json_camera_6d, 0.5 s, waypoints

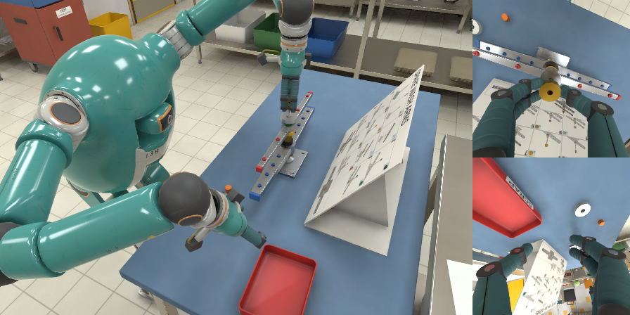R 22 132 661, 40 32 86, -65 -56 51, 57, tips 0 -38 145, 12 36 146, -12 36 146. L 138 -143 858, 5 75 66, 21 -65 73, 24, tips 0 21 145, 12 -19 146, -12 -21 146. Base. Camera 663, -4 -75 -66
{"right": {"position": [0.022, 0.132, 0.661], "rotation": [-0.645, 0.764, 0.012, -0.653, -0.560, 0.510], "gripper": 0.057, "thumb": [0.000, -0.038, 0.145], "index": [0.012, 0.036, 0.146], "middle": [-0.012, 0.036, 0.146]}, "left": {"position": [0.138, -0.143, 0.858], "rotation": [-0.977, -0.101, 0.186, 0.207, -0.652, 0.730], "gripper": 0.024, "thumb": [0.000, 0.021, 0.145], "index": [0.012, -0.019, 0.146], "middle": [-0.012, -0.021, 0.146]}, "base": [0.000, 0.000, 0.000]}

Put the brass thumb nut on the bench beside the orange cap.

{"right": {"position": [0.021, 0.132, 0.661], "rotation": [-0.645, 0.764, 0.012, -0.653, -0.560, 0.510], "gripper": 0.058, "thumb": [0.000, -0.038, 0.145], "index": [0.012, 0.037, 0.146], "middle": [-0.012, 0.037, 0.146]}, "left": {"position": [0.137, -0.156, 0.845], "rotation": [-0.978, -0.101, 0.185, 0.205, -0.652, 0.730], "gripper": 0.009, "thumb": [0.000, 0.010, 0.141], "index": [0.012, -0.012, 0.144], "middle": [-0.012, -0.012, 0.143]}, "base": [0.000, 0.000, 0.000]}
